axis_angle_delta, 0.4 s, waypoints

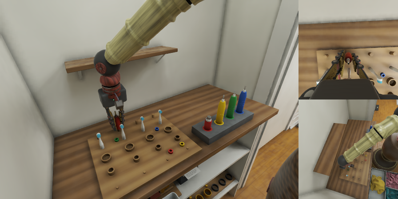R 713 310 56, 19 -4 -98, -19 -98 1, 24. Base. Camera 220 510 432, 70 -54 -47, -64 -76 -7

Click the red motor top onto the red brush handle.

position: -2.0 -1.8 5.7; rotation: 0.91 -0.23 -0.36 0.1; gripper: 0.1
base: 0.0 0.0 0.0
